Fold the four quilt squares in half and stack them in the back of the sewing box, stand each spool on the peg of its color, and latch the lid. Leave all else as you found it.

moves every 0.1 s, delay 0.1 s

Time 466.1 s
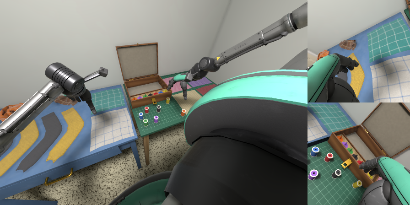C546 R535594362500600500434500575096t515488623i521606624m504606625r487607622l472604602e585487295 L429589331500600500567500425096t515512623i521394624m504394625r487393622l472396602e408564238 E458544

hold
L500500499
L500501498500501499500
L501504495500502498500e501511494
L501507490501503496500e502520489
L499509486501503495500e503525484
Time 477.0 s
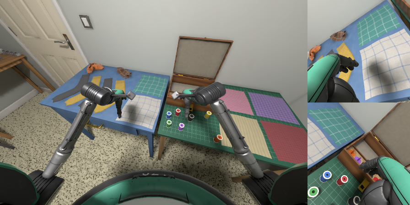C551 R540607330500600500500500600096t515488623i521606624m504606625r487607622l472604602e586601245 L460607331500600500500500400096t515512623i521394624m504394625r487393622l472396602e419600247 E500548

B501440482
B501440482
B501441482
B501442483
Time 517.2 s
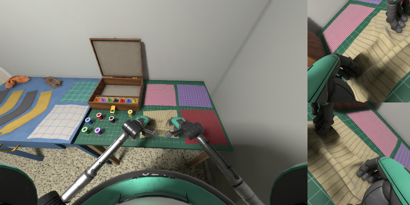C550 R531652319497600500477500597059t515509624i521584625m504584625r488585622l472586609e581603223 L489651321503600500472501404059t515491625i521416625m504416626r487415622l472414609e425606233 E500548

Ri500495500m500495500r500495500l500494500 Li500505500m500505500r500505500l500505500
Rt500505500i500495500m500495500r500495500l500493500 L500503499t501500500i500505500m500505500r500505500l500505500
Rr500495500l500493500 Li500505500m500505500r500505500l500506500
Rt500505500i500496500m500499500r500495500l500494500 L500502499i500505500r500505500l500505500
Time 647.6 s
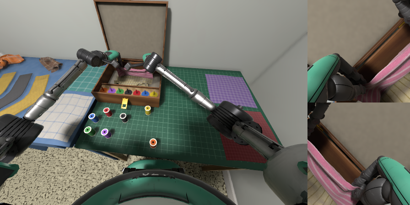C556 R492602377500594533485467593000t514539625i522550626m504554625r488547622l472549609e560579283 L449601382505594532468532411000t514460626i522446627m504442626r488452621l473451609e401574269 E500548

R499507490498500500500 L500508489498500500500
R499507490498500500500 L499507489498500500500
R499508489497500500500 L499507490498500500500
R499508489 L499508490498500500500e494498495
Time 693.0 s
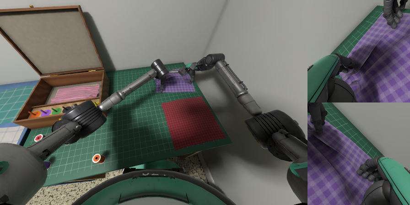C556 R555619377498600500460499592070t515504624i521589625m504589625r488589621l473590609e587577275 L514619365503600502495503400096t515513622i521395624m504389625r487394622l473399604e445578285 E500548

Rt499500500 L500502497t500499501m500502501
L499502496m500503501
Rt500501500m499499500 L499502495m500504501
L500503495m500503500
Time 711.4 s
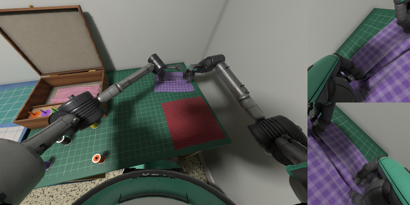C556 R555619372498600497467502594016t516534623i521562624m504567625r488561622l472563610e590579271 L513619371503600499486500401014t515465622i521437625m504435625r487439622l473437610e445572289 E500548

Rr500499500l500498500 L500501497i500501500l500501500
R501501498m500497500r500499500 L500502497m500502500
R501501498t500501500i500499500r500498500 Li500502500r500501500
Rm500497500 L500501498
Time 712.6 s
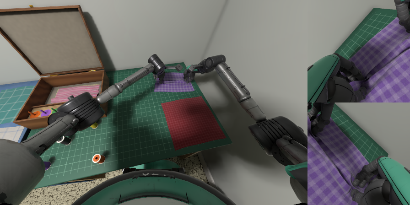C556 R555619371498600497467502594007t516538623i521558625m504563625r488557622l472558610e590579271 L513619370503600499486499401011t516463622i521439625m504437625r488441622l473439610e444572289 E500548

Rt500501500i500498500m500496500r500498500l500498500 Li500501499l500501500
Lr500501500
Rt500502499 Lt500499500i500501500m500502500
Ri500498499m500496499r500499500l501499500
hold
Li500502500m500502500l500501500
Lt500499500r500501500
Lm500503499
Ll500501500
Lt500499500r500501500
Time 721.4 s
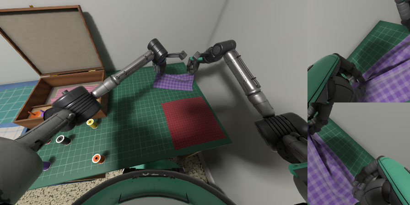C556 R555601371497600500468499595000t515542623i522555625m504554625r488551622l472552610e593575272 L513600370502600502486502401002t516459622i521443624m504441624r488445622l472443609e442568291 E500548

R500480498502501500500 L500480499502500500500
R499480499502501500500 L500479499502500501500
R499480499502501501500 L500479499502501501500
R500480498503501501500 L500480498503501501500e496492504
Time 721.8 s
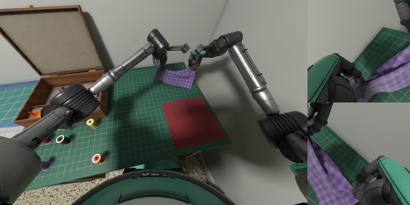C556 R555593371497600503470496595000t515542623i522555625m504554625r488551622l472552610e594574273 L513593370501600505485505401002t516459622i521443624m504441624r488445622l472443609e442566292 E500548

R500480498504501501500 L500480498503501501500
R500480498504500501500 L500480498503501501500
R499480498504500501500 L500480498504501501500
R499480497504501501500 L500479498504501501500
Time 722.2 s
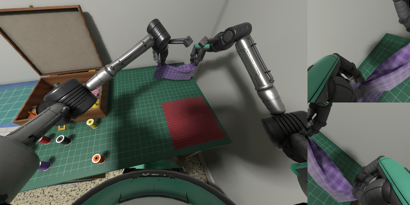C556 R555584370495599510471489595000t515542623i522555625m504554625r488551622l472552610e596573272 L513583369500599511483510402002t516459622i521443624m504441624r488445622l472443609e440563294 E500548

R499480497504501501500 L499480498504501501500
R499480497504501501500 L499480498504501501500
R499480497504501501500 L499480497504501501500
R499480496504501501500 L499480497504501501500
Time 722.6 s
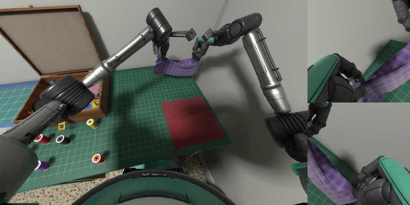C556 R554576369494599515472484595000t515542623i522555625m504554625r488551622l472552610e597572272 L513575368499599516482516403002t516459622i521443624m504441624r488445622l472443609e439561294 E500548

R499481496504500501500 L499481497505501501500
R499483496504500501500 L499482497504501501500
R498485497503501501500 L499484498503501501500
R499489498502501501500 L499488499502501501500
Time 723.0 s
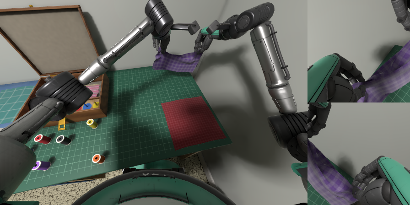C556 R554567368493597522474477594000t515542623i522555625m504554625r488551622l472552610e598571272 L512566367498597523480522404002t516459622i521443624m504441624r488445622l472443609e438558295 E500548

R499492498 L499492499502501501500
R500496499501500500500 L500496499
R500498500
hold
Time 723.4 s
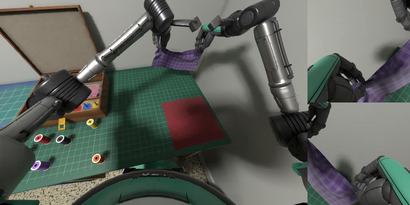C556 R553565367492597523474476593000t515542623i522555625m504554625r488551622l472552610e598570272 L512564367497597524479523405002t516459622i521443624m504441624r488445622l472443609e438557296 E500548

hold
hold
hold
hold
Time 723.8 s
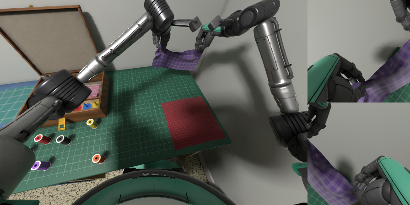C556 R553565367492597523474476593000t515542623i522555625m504554625r488551622l472552610e598570272 L512564367497597524479523405002t516459622i521443624m504441624r488445622l472443609e438557296 E500548

B500501501
B499507509
B496519523
B493531537
B492541549
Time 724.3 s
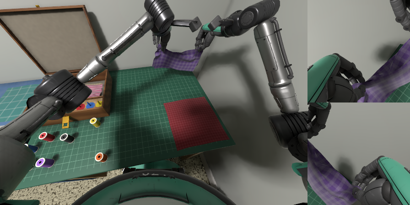C556 R553566367491597523474476593000t515542623i522555625m504554625r488551622l472552610e593570273 L512565367496597524479523405002t516459622i521443624m504441624r488445622l472443609e432557294 E500548

B490547556
B489549558
B490546556
B492540549
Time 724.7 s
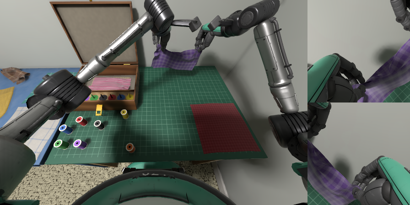C556 R553565367492597523474476593000t515542623i522555625m504554625r488551622l472552610e595570273 L512565367497597524479523405002t516459622i521443624m504441624r488445622l472443609e435557294 E500548

B494530537
B496518522
hold
hold
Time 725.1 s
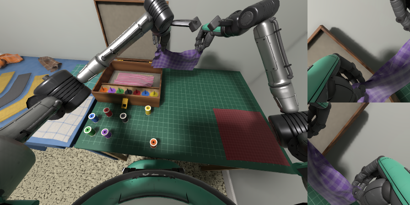C556 R554565367493597523474476593000t515542623i522555625m504554625r488551622l472552610e600570272 L512564367498597524479523405002t516459622i521443624m504441624r488445622l472443609e439558296 E500548

hold
hold
hold
hold
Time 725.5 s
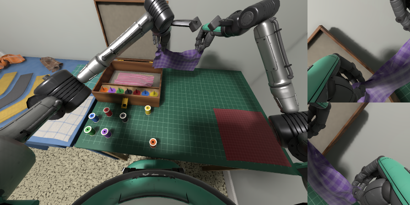C556 R553565367492597523474476593000t515542623i522555625m504554625r488551622l472552610e598570272 L512564367497597524479523405002t516459622i521443624m504441624r488445622l472443609e438557295 E500548

hold
hold
hold
hold
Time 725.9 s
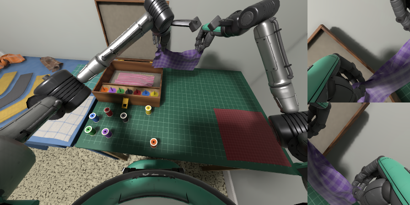C556 R553565367492597523474476593000t515542623i522555625m504554625r488551622l472552610e598570272 L512564367497597524479523405002t516459622i521443624m504441624r488445622l472443609e438557296 E500548

hold
hold
hold
hold
R496500500 L496500500
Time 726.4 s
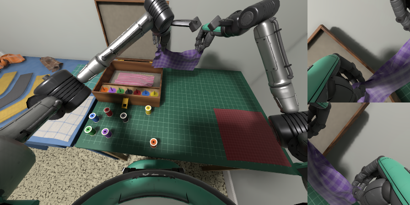C556 R553565367492597523474476593000t515542623i522555625m504554625r488551622l472552610e598570272 L512564367497597524479523405002t516459622i521443624m504441624r488445622l472443609e438557296 E500548

R492499500 L492499500
R486499500501501499500 L486499501501501499500
R482499500 L482499502
R478499500501501499500 L478500503501501499500
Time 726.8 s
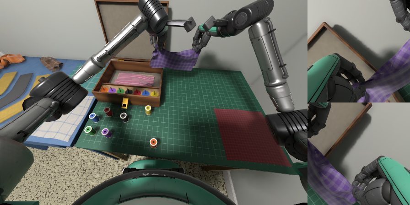C556 R549565368493597524475475593000t515542623i522555625m504554625r488551622l472552610e597571273 L508564368498597525478524405002t516459622i521443624m504441624r488445622l472443609e435558295 E500548

R476500501501502499500 L477500503501502499500
R475500502501502500500 L476500503
R475499502502502500500 L475499504501502500500
R475499502 L476500504501502499500
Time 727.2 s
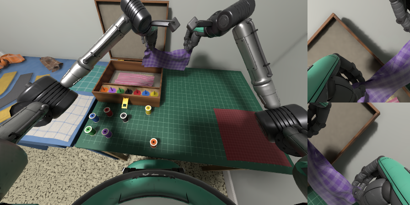C556 R538565369495596526477474594000t515542623i522555625m504554625r488551622l472552610e590572278 L496564370500596527476526406002t516459622i521443624m504441624r488445622l472443609e425561292 E500548

R475499503501501499500 L476499504
R476500503501501499500 L476499505501501499500
R477500503502502499500 L476500506501502499500
R477500504 L477500506501502499500e482498493
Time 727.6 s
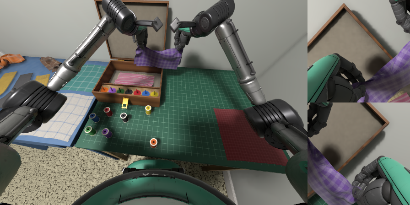C556 R528565370496596527478473594000t515542623i522555625m504554625r488551622l472552610e585571281 L487564372502596528475527407002t516459622i521443624m504441624r488445622l472443609e419562289 E500548

R476499504501502499500 L476499506
R476500504501502499500 L476499506501502499500
R477499504502501499500 L477500506501502499500
R477499504502501499500 L477500507501501499500
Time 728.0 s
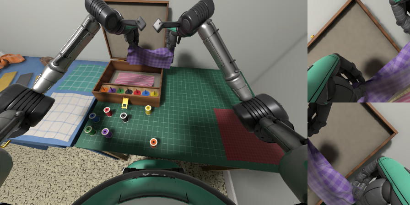C556 R518565372498596529481471594000t515542623i522555625m504554625r488551622l472552610e577571285 L477564375504596529473529408002t516459622i521443624m504441624r488445622l472443609e412561286 E500548

R477500505 L477500507501501499500
R477500505501502500500 L477499507501502499500
R476500505502502500500 L477500507502502500500
R475500506e485491508 L475501508
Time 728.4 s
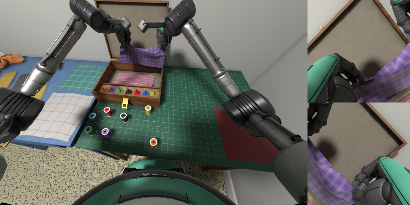C556 R507565375500595531483469594000t515542622i522555625m504554625r488551622l472552610e567569289 L466564378506595531471531410002t516459622i521443624m504441624r488445622l472443609e405561282 E500548

R473501506502500500500e489485510 L474501509501501500500
R474502507502501500500e487488508 L474502510502502500500
R476504508e483493506 L475503510
R481505508501500500500 L480504510502501501500
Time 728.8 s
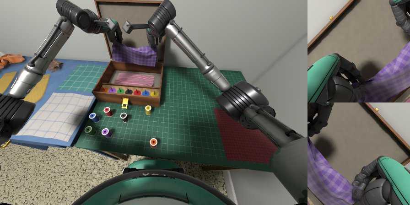C556 R495567378501594533484468593000t515542622i522555625m504554625r488551622l472552610e561564292 L454566383506594533469533411002t516459622i521443624m504441624r488445622l472443609e401560279 E500548

R488505508502500500500 L488506509
R494509507 L494509509
R498513507 L498513508
R499518507 L499518507
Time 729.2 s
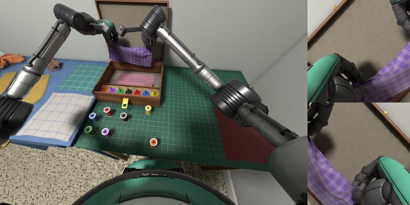C556 R492570382501594534484466593000t515542622i522555625m504554625r488551622l472552610e558564293 L451570387506594534468534412002t516459622i521443624m504441624r488445622l472443609e401561279 E500548

R500522507 L500522507
R501524506 L501523506
R502522504 L502522504
R502518503 L502518502
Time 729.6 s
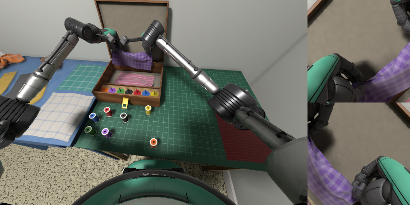C556 R492580384501594534484466593000t515542622i522555625m504554625r488551622l472552610e558568291 L451580389506594534468534411002t516459622i521443624m504441624r488445622l472443609e403564279 E500548

R502512502 L502512501
R501506500 L501506500
L500502500
hold
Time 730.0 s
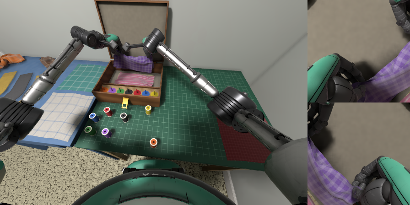C556 R493584385501594534484466593000t515542622i522555625m504554625r488551622l472552610e558569290 L452583390506594534468534412002t516459622i521443624m504441624r488445622l472443609e404566278 E500548

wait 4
R500499500
hold
L500499500
hold
hold
R501502500 L501501500
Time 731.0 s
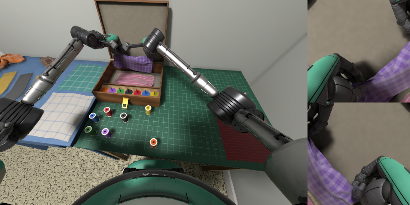C556 R493584385501594534484466593000t515542622i522555625m504554625r488551622l472552610e558569290 L452583390506594534468534412002t516459622i521443624m504441624r488445622l472443609e404566278 E500548

R502504501 L502504500
R503507501 L503508501
R503510501 L504510502
R504512502 L504511502500501500500
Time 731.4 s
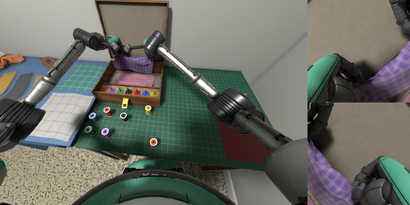C556 R493586385501594535484466593000t515542622i522555625m504554625r488551622l472552610e558569290 L453586390506594534468534412002t516459622i521443624m504441624r488445622l472443609e404566278 E500548

R504512502 L503512501
R502512501500501501500 L503512501
R501511500 L502511500
R501510500 L501510500
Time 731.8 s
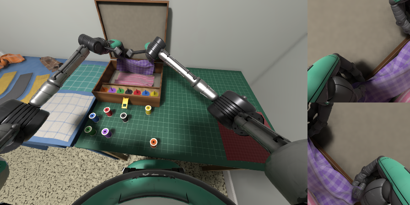C556 R495592386500594534485466593000t515542622i522555625m504554625r488551622l472552610e559571289 L454591391506594534467534412002t516459622i521443624m504441624r488445622l472443609e406568278 E500548

R501510499 L500510500
R500509497 L500509497
R500508494e504502498 L500507493
R499507490 L499506490
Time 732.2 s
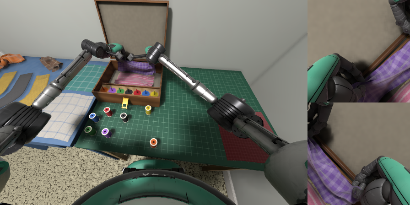C556 R495596385500594534485466593000t515542622i522555625m504554625r488551622l472552610e559574287 L454596390506594534467534412002t516459622i521443624m504441624r488445622l472443609e406570277 E500548

R499506487 L499506488
R499507487499500500500 L499507487e490502491
R499506488 L499507488499500500500
R499507489498500500500 L499507489
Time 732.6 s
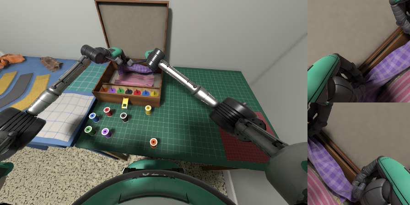C556 R494599380500594534485466593000t515542622i522555625m504554625r488551622l472552610e562577285 L454598385506594533467533412002t516459622i521443624m504441624r488445622l472443609e402571273 E500548

R499507490 L499507490498500500500
R499507490498500500500 L500506490498500500500
R500507489498500500500 L500507489498500500500
R499506490498500500500 L499506490498500500500
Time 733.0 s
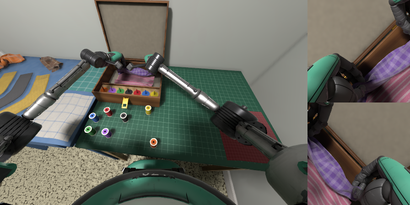C556 R494602376500595532485469594000t515542622i522555625m504554625r488551622l472552610e562578283 L453601381506595531467532411002t516459622i521443624m504441624r488445622l472443609e401572271 E500548

R499506490498500500500 L499506490498500500500
R499507489498500500500 L499507490498500500500
R499507489498500500500 L499507490498500501500
R499506490498500500500 L499506489498500500500
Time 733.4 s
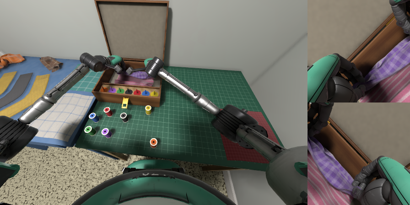C556 R493606370500596529485472595000t515542622i522555625m504554625r488551622l472552610e564581281 L453605376505596528467529410002t516459622i521443624m504441624r488445622l472443609e398573267 E500548

R500506490498500500500 L499507489498500500500
R500507490498500500500 L499506490498501500500
R499507490498500500500 L499507490498500500500
R499506491498500500500 L499506491498500500500
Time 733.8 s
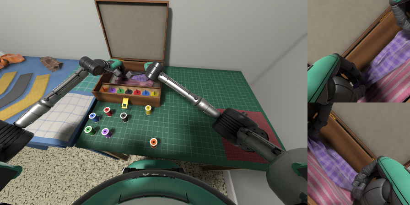C556 R493609366500597526485474596000t515542622i522555625m504554625r488551622l472552610e564583279 L452608371506596526467526409002t516459622i521443624m504441624r488445622l472443609e396574264 E500548

R499505492 L500504492
R499503494499500500500 L500504493499500501500
R500502495 L500503495499500501500
L500501498499500500500
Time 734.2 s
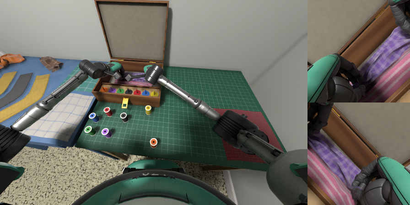C556 R493610363500597524485476596000t515542622i522555625m504554625r488551622l472552610e565584278 L452610368505597524467524409002t516459622i521443624m504441624r488445622l472443609e395574263 E500548

hold
hold
hold
R499499499499500501500 L500499499
R500499498 L500499498499500500500
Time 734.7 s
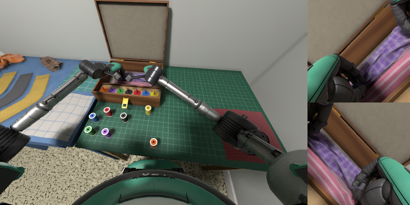C556 R493610363499597524485476596000t515542622i522555625m504554625r488551622l472552610e565584278 L452610368505597524467524409002t516459622i521443624m504441624r488445622l472443609e395574263 E500548

R500499497498499500500 L499499497498500500500
R500499496 L499498496498500500500
R500498495497500500500e502497502 L499498495497500500500
R500499495496500500500 L500498494497500500500
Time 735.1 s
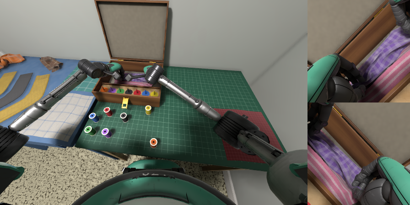C556 R493610361499598521485480597000t515542622i522555625m504554625r488551622l472552610e566584278 L452609366505598520467521408002t516459622i521443624m504441624r488445622l472443609e394573263 E500548

R500498495497500501500 L500498495497500501500
R500498495497500501500 L499499495497500501500
R500498495497500500500 L500498495497500500500
R500498496497500500500 L500498495497500500500
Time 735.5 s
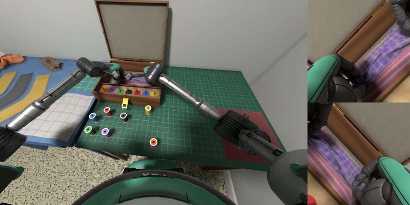C556 R493610359498599516485484598000t515542622i522555625m504554625r488551622l472552610e566583278 L451609364504599516467516407002t516459622i521443624m504441624r488445622l472443609e394572263 E500548

R500499497 L499499497498500500500
R500499498499500500500 L499499498
hold
L500500499
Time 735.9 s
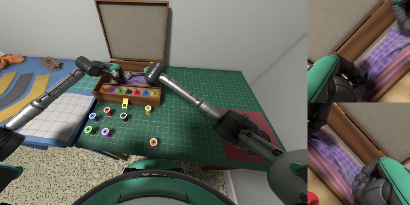C556 R493609358498599514485486598000t515542622i522555625m504554625r488551622l472552610e566583278 L451609363504599514467515407002t516459622i521443624m504441624r488445622l472443609e393572263 E500548

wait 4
Rt501502500i499497499m500501500r500501500l500501500 Lr500499500l500499500
R500500500t501496501i499503500m500505500r499507501l500506500 L500500501t499506502i500495501m500496501r500494500l500494500
R500501501t500488502i500510501m500511501r499514501l499510500 L500500501499500500500t499514502i500490501m500492501r500491500l500490500
Rt500485502i500512501m500511501r500511500l500514500 L501501501t499516502i500489501m500490501r500491500l501491500
